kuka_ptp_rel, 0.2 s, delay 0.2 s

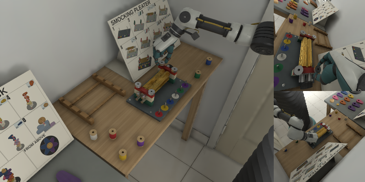R joints 25 39 66 62 -70 -49, 508 -479 98, 0 0 -100, 87 50 0, 16, tips 15 25 124, 15 66 126, 7 45 69, -10 42 62, -22 40 55. Torso joints 408. Base. Camera 536 402 789, 6 -70 -71, -99 -12 3

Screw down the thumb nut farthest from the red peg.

GRIP(8.7)
SET_thumb({thumb_x -9.1, thumb_y 5.7, thumb_z -0.4})
SET_index({index_x 7.8, index_y -5.8, index_z -0.4})
